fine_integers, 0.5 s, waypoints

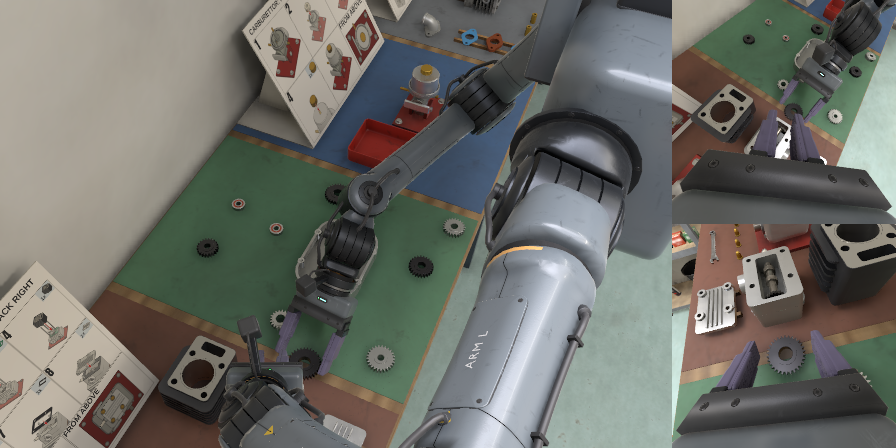R 326 242 36, 6 73 -68, 100 -8 0, 73. L 327 337 182, 30 -64 -71, -90 -43 0, 22. Base. Camera 69 712 1068, 25 -57 -78, -91 -42 1
32580,24250,3568,-18126,-16711,-8011,7281,32665,33736,18188,21746,-13775,8987,2158,0,0,0

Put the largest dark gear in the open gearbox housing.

32530,24298,1984,-18120,-16698,-8019,7281,32656,33728,18176,21746,-13776,8989,2158,2,3,-1
